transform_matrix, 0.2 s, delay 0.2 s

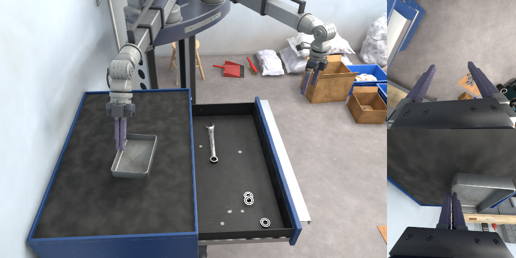R 509 -821 1039, 35 -46 -82, 79 61 0, 2. L 774 -57 996, 0 0 -100, 0 100 0, 80. Camera 1130 -1136 1720, -51 53 -68, 73 68 -1
right matrix: -0.498 0.794 0.349 0.509 0.646 0.608 -0.461 -0.821 -0.578 -0.004 -0.816 1.039; gripper: 0.002
left matrix: -1.000 -0.001 0.000 0.774 -0.001 1.000 0.001 -0.057 0.000 0.001 -1.000 0.996; gripper: 0.080

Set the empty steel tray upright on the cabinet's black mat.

right matrix: -0.481 0.809 0.337 0.473 0.659 0.587 -0.469 -0.852 -0.578 -0.004 -0.816 1.040; gripper: 0.000
left matrix: -1.000 -0.001 0.001 0.774 -0.001 1.000 0.000 -0.057 -0.001 0.000 -1.000 0.996
